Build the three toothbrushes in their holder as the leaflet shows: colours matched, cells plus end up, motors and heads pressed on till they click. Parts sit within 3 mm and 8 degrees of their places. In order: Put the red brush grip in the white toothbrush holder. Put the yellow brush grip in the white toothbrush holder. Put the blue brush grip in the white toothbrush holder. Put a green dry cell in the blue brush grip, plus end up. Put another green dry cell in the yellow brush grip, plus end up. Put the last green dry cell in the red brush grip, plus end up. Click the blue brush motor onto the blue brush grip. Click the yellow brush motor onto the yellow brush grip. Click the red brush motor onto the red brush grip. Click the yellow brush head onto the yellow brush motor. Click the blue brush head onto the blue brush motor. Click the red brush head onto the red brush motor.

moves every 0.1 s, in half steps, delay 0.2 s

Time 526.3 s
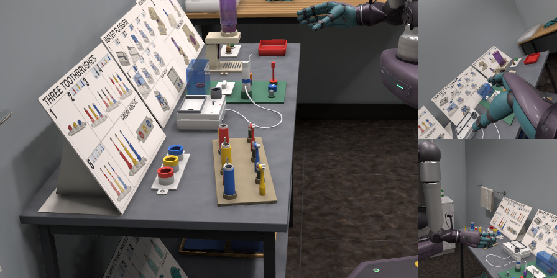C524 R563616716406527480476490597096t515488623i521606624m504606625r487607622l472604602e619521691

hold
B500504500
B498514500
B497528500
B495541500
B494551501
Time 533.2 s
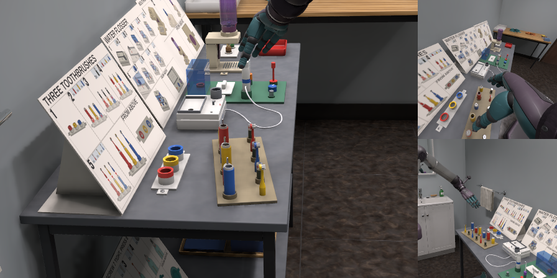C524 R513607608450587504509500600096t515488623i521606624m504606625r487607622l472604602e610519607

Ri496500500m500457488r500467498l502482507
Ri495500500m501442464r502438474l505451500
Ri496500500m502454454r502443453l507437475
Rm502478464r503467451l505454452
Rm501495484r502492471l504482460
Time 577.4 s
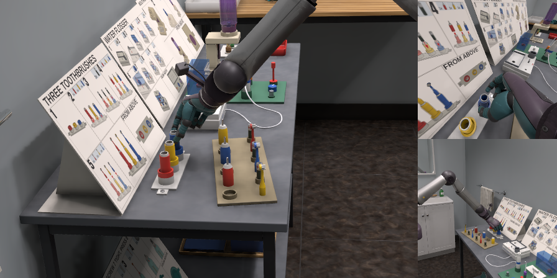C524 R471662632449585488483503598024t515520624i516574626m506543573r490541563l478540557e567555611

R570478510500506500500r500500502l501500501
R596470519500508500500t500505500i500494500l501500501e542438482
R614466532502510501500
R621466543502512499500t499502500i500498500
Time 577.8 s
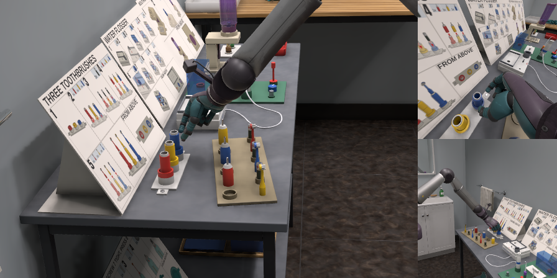C524 R482659634448585490486503599020t515522625i515571626m507543574r490540566l479539559e571549610

R623472551502512499500t500505499i500494499m500501499
R623478558502512499500t500502500i500499500m500501500
R623490558502514499500
R623500558502514499500
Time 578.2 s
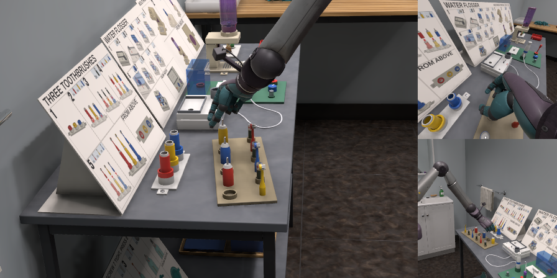C524 R499654640448585494491502600014t515526624i515566625m507544573r490540566l479539559e580539609

R613512549501512498500
R601520539501510498500
R578522527501508498500
R558520515
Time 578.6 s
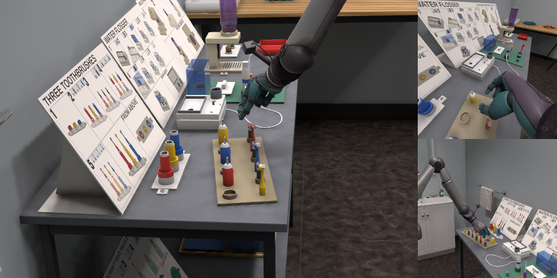C524 R517656649448585498498501600015t515526624i515568626m507544574r490540566l479539559e585534611

R535512507500504500500
hold
R508502502
hold
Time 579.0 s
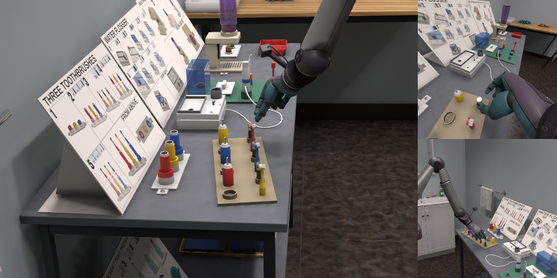C524 R524658651448586499500501600015t515526624i515568626m507544574r490540566l479539559e585534613

hold
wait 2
R491516502502500501500
R481532503t500505500i500494500
R472542503
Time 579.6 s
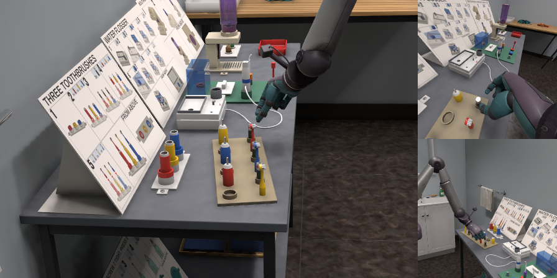C524 R524659651448586500501501600015t515526624i515568626m507544574r490540566l479539559e585535613

R472540503i500493500
R483528502t500504500i501493500
Rt500504500i501493500
Rt500504500i501493500
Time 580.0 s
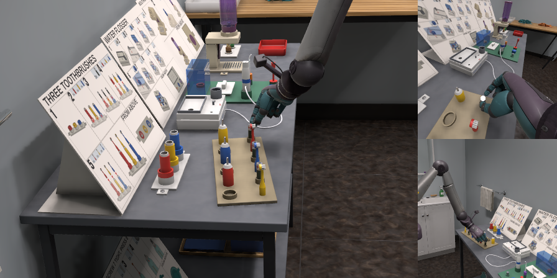C524 R519665651448586500501500600006t516531624i516561626m507544574r490540566l479539559e579541614

Rt499502500i500496499
Rt500506498i501493497m500500499r500500499
Rt501511496i502489495m500500497r500500497l500500497
Rt501513495i502488495
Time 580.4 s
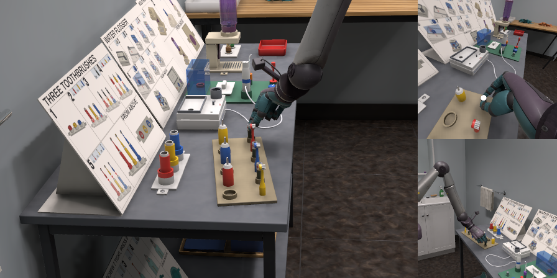C524 R519666651448586500501500600003t515532625i516557626m507544574r490540566l479539559e578541614

Rt501513496m500500497r500500497
Rm500500497r500500497l501500498
Rt501512497i502488496m500500497l501501498
R502494501m500500497r500500497l501501498
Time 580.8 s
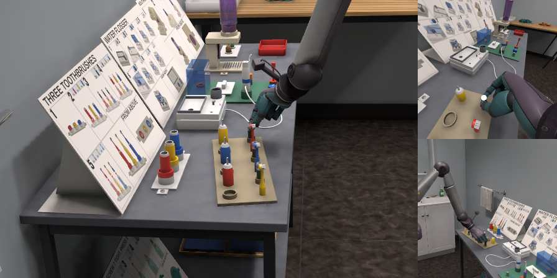C524 R519666651448586500501500600002t515533624i516557625m507544570r490540562l479540556e578541614

R502476501m500500497r500500497l500500498
R499452498
R482436489502504501500m500500497r500501497l500500498
R461430477502508499500e527468468
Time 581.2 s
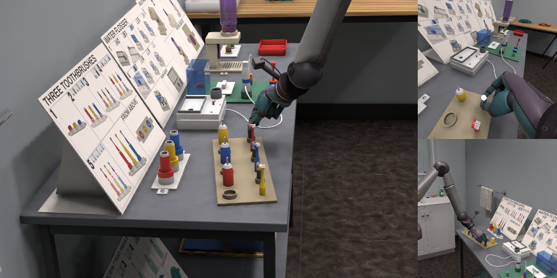C524 R519662651448586500501500600002t515533624i516557626m507544566r491540559l479540553e580539613

R432436461501510498500m500500497
R409444447500510500500m500501498r499501499l500501499
R396454441498510499500
R386460437498510499500
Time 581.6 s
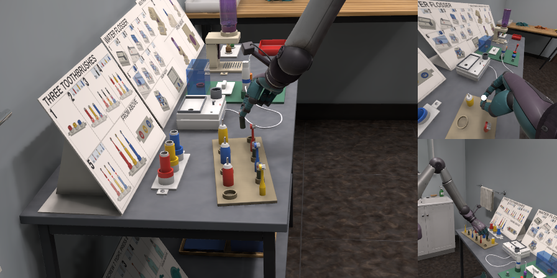C524 R510653647449586504505499600002t515533624i516557626m507545564r490541557l479540552e583536608

R384468438500510500500r500501499l500501499
R384474440500510500500
R390482446500508500500
R402486455500508500500
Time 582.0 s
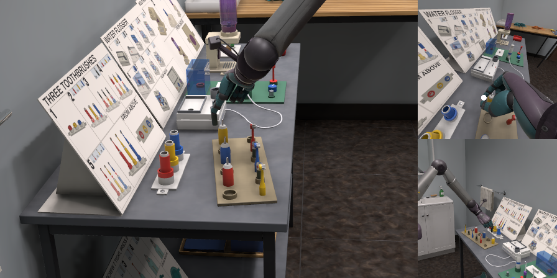C524 R489647636449586507511499599003t515533624i516557626m507545563r490542556l478542551e578541606

R424492467
R447494475499504502500
R469496485
hold
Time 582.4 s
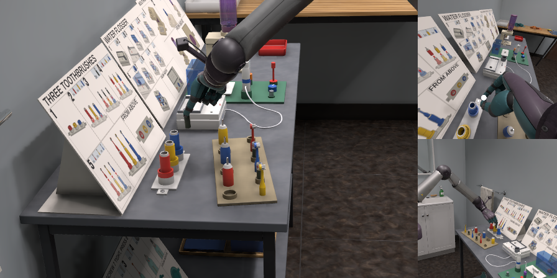C524 R477646631449586508515499599003t515533624i516557626m507545563r490542556l478542551e571548605

hold
hold
hold
hold
hold
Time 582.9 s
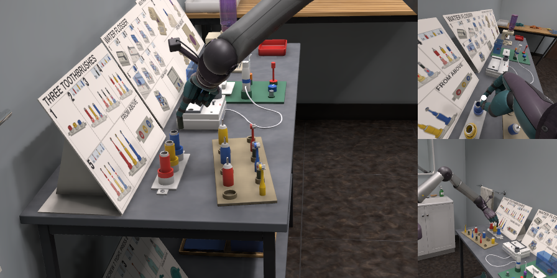C524 R476646630449586508515499599003t515533624i516557626m507545563r490542556l478542551e570549605

R501500504496500501500
R496502507489500501500
R491502510485500502500
R489502511483500502500
R489502510481500503500
R489502510481500503500
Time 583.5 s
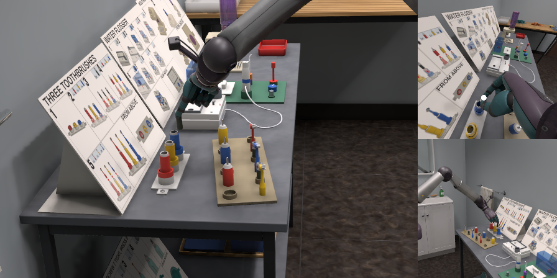C524 R475646631448586504515505599003t515533624i516557626m507545563r490542556l478542551e570550608

R491502510481500503500
R491502510482500504500
R493500511485500502500
R494502507
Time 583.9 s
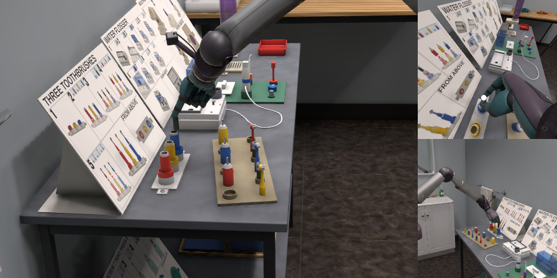C524 R473647632447585495515515598003t515533624i516557626m507545563r490542556l478542551e571550613

R497504503
R500506500
R502506501
hold
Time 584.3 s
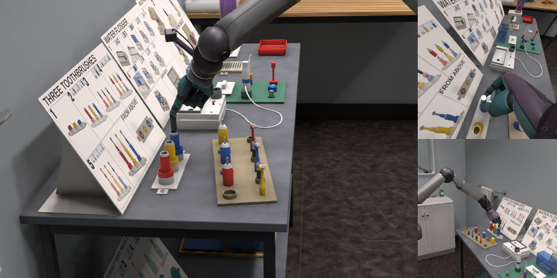C524 R472647633447584491515520597003t515533624i516557626m507545563r490542556l478542551e571551615

R503502503504500499500
R502500499513500499500
R502502494521500497500
R501502488528500497500
